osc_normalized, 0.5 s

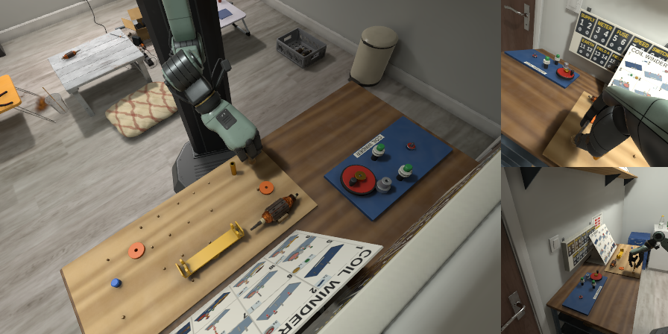R 462 109 79, -6 21 -98, 89 46 4, 5, tips 20 39 148, 21 74 150, 8 53 90, -13 48 80. Base. Camera 902 35 673, -54 9 -84, 23 97 -5

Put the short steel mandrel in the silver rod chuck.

[0.001, 0.001, -0.107, 0.000, 0.000, 0.000, 0.91, 0.000, 0.000, 0.000, 0.000, 0.000, 0.000, 0.000, 0.000, 0.000, 0.000, 0.000, 0.000, 0.000, 0.000, 0.000]
